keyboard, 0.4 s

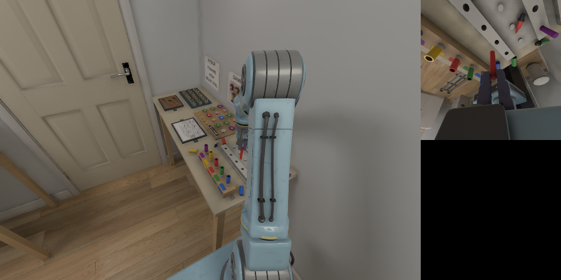R 132 527 549, 0 99 -14, 100 -1 -6, 10. Camera 664, 0 66 75, 100 0 0

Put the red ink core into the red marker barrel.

> a72 r25 s1 x3
